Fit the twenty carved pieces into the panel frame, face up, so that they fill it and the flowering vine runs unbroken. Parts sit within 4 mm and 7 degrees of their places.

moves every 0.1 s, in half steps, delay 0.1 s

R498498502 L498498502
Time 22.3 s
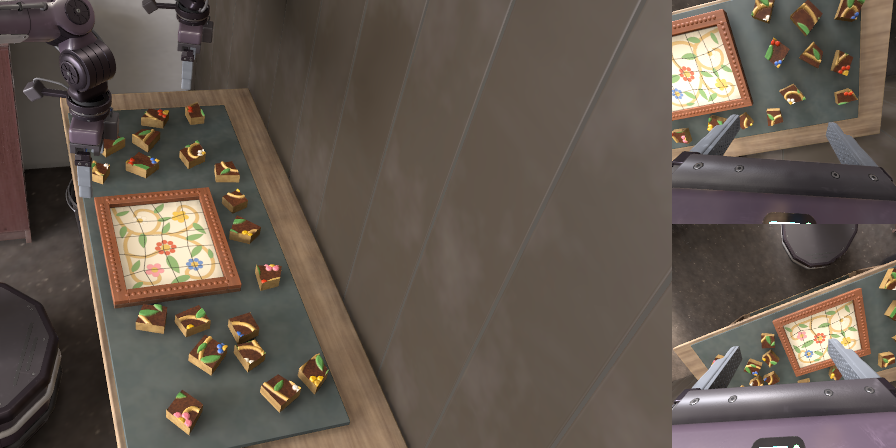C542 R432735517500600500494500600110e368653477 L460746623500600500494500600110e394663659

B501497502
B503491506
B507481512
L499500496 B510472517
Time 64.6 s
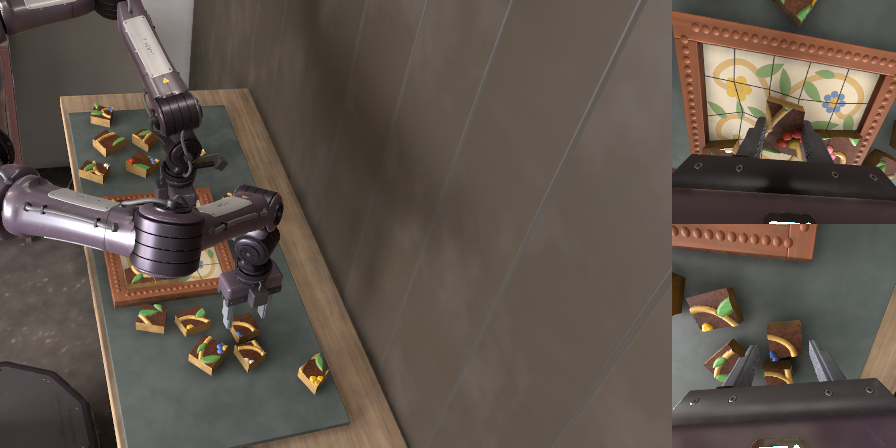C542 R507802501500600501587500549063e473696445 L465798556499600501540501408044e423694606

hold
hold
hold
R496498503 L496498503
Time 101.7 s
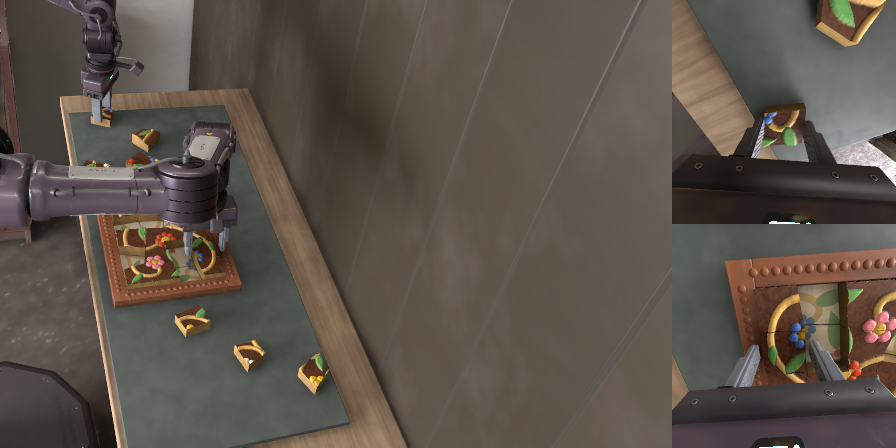C542 R482805548501600500406501465062e475705480 L405808657500600500484500401048e340706643

R500470496 L499450497
R504464489500500500504 L499436493
R520472472500498500500 L508444477500498500500
R539490451500496500500 L522466457500496500500
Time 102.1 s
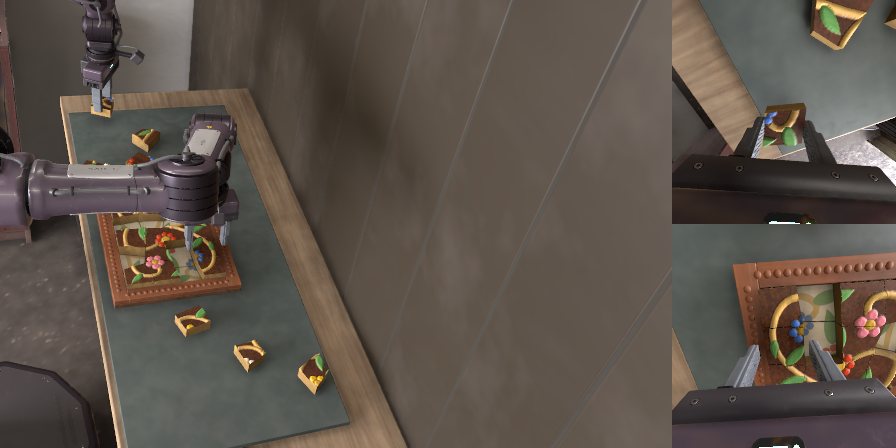C542 R482799547501600500406501465062e475702478 L406799656501600500484500401048e337706642

R562498427500492500500e504484447 L540484428500492500500
R579500407500490500500 L553494401499490502500
R587498397500490500500 L561496387500488500500
R586498395500492500500 L565498380500488500500
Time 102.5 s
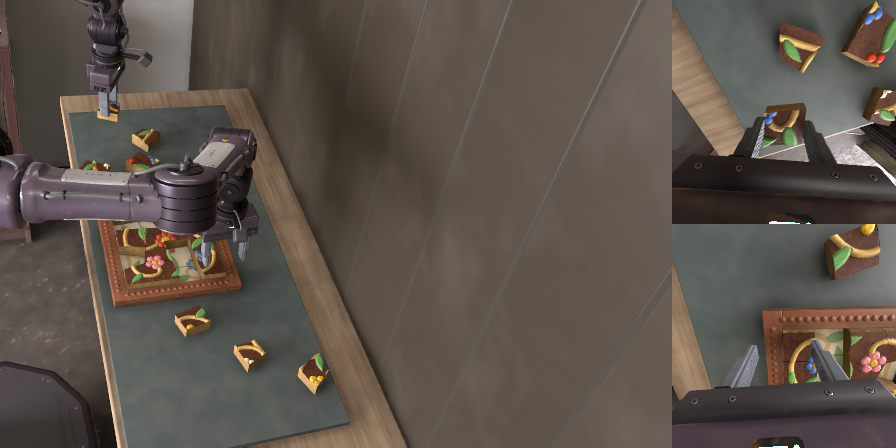C542 R495798533501600500408501460066e476699467 L414794642500600500490500401048e343703644

R586498395500492500500 L564498378500488500500
R588500396500490500500e495494460 L563498379498486499500
R587498397500490500500e496496475 L562500381498486499500
R587498397500490500500e497498485 L565500380498486499500
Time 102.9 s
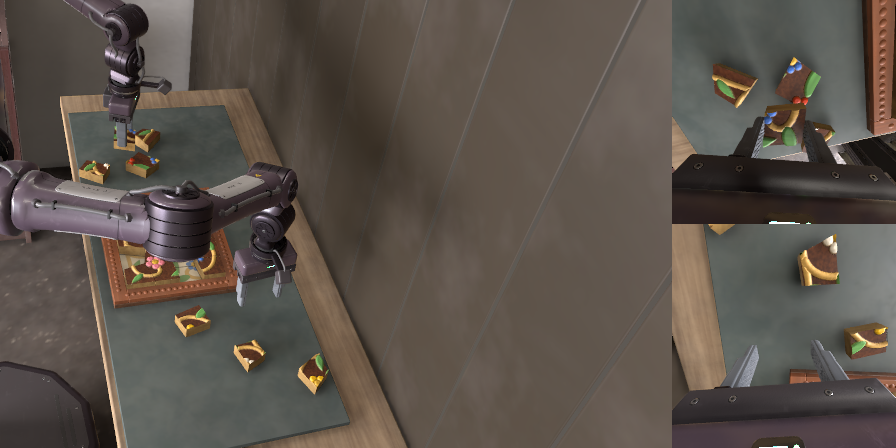C542 R515798510500600500411500454066e475698454 L428794616500600500499500400048e365700645

R587502397500490500500 L566498379500486500500
R582502402499492497500e502522508 L566498379500488500500
R567510416499492497500e505530519 L566498379500488500500e624488430
R549514436500494500500e509532528 L565498380498486499500e618480417
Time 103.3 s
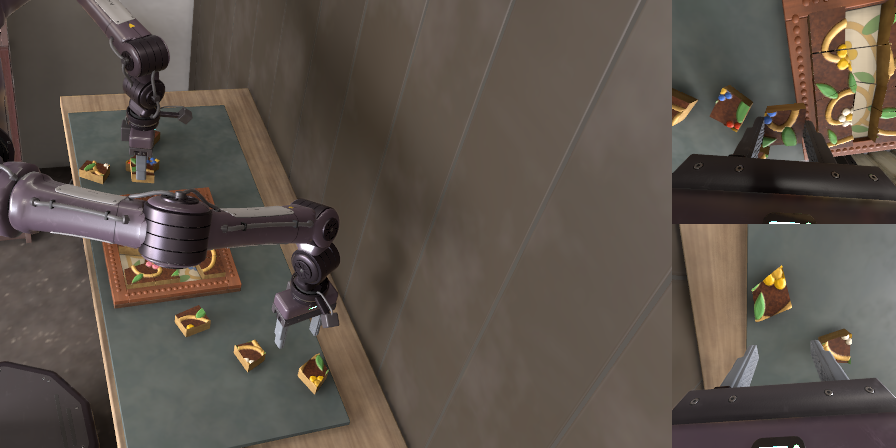C542 R534799488500600500415500448066e475700452 L443794590500600500509500400048e392699637

R529512464 L564496382499486497500
R509510484498498499500 L561498383499488497500e593500403
L561498383500488500500e585490389
L563498384500488500500e573500385
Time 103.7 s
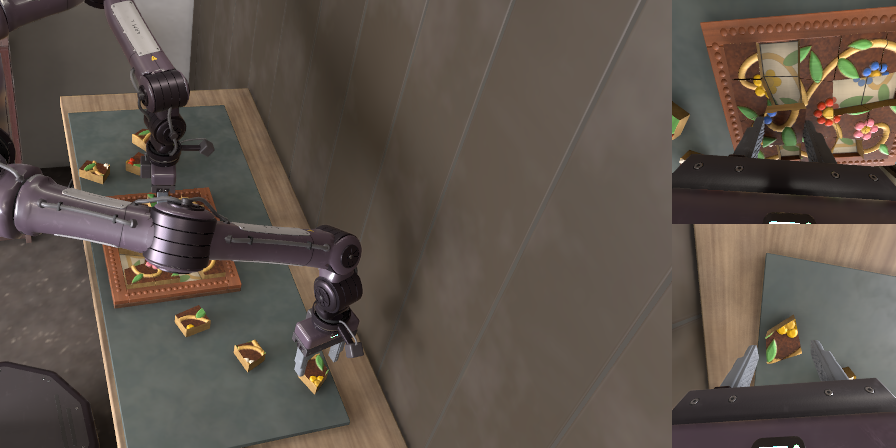C542 R542802478499600500417500445066e476704455 L457794563500600500519500402048e416697618

L560502389499488497500e558518393
L555506398499490497500e546520393
L540512424498492499500
L525514452498494499500
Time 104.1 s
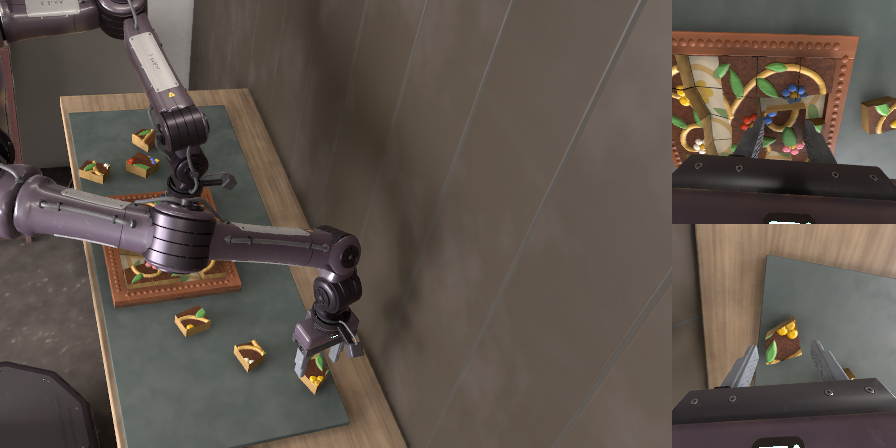C542 R542802478500600500417500445066e476704455 L471795539500600500528500404048e429698593

L510510478
L501504494
hold
hold
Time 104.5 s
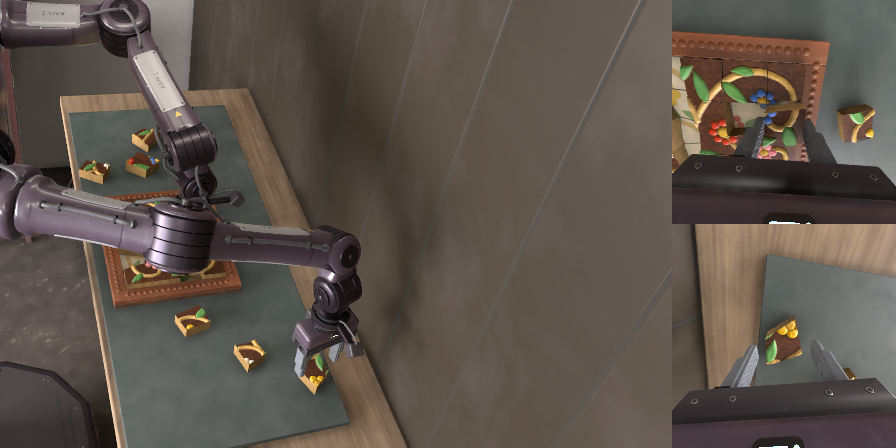C542 R542802478500600500417500445066e476704455 L475798532500600500530500405048e431701586

hold
hold
hold
R495498502 L495498504
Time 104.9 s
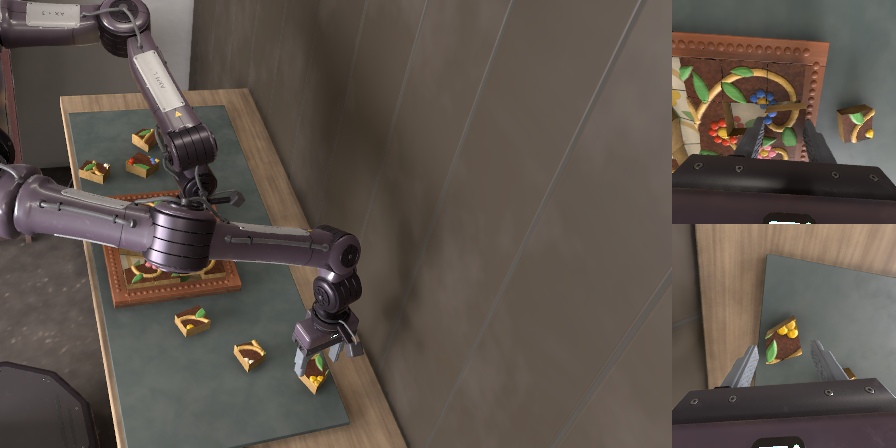C542 R542802478500600500417500445066e476704455 L475798532500600500530500405048e431701586

R493498505 L494498506
hold
R493496501
hold
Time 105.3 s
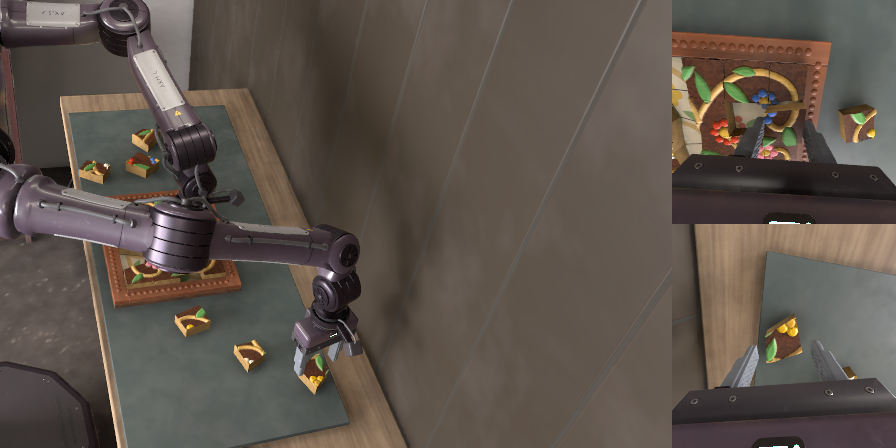C542 R542802479500600500417500445066e476704455 L475798532500600500530500405048e431701586

hold
L496500503
R497498501 L498502503
R497502501500498500500 L497508501
